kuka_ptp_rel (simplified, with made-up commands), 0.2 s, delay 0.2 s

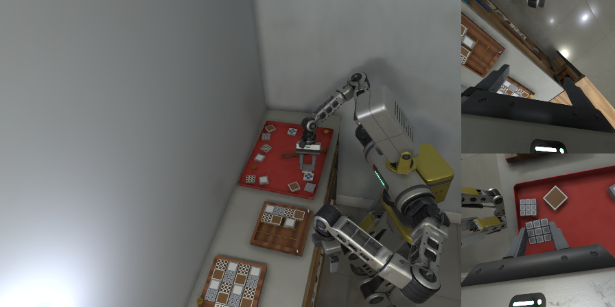R joints 62 111 -83 129 -68 49 -58, 277 -345 76, 22 44 -87, 89 -46 0, 44. L joints 120 50 -92 102 -66 106 -125, 401 221 298, 0 0 -100, 0 100 0, 110. Torso joints 406. Base. Camera 649 830 1466, -2 -71 -71, -97 19 -16

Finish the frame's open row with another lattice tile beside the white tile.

R: PTP_REL {A1 -0.16, A2 -9.33, A3 3.36, A4 0.17, A5 -7.86, A6 2.21, A7 12.76}
R: GRIP(35.0)
